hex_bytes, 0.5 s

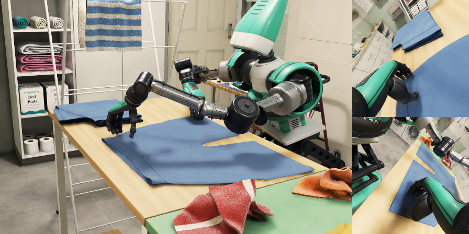R 101 457 1551, 0 100 0, 46 0 -89, 48, tips 15 16 124, 21 79 125, 4 78 125, -12 79 122, -28 81 110. L -164 450 1287, 0 100 0, 75 0 -67, 49, tips 15 -15 124, 21 -79 125, 4 -79 125, -12 -79 122, -28 -81 109. Base. Camera 478, 1 29 96, 100 -3 0

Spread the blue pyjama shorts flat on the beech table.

80080083C8008008007F98008008008008008008008008008008008008008008008037FE84B8008008007F2800800800800800800800800800800800800800800800800800800
